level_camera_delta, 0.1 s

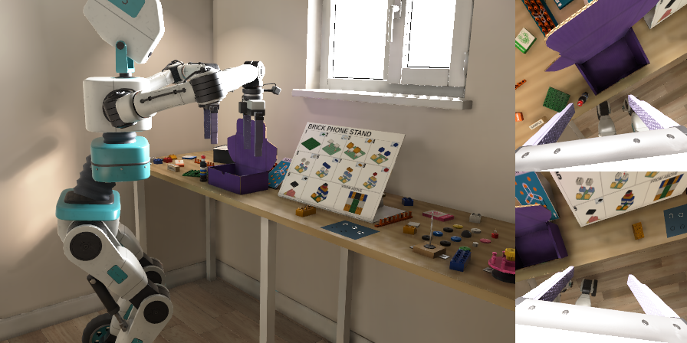R -14 282 1632, 0 100 0, 28 0 -96, 128. L -183 290 1925, 0 100 0, 28 0 -96, 128. Base. Camera 480, 0 21 98, 100 -1 0

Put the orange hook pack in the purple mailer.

R500500500 L497501506500503500500 B500500500
